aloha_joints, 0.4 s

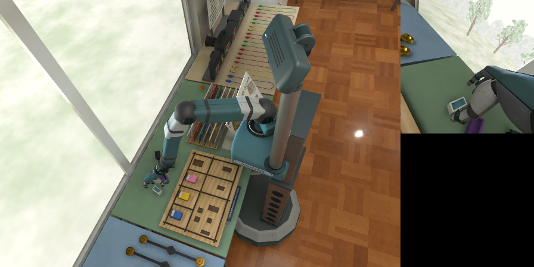R joints -39 65 96 -20 16, 512 395 867, -7 16 -99, 89 45 1, 51, tips 15 2 125, 15 92 125, 6 44 74. Torso joints 797. Base. Camera -131 726 2203, 35 -46 -82, -88 -45 -12
[-0.681, 1.128, 1.679, -0.343, 0.271, 0.53, 0.015, 0.002, 0.125, 0.015, 0.092, 0.125, 0.006, 0.044, 0.074, 0.797, 0.000, 0.000, 0.000]

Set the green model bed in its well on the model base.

[-0.682, 1.133, 1.670, -0.338, 0.272, 0.53, 0.015, 0.002, 0.125, 0.015, 0.092, 0.125, 0.006, 0.044, 0.074, 0.797, 0.013, 0.000, -0.051]
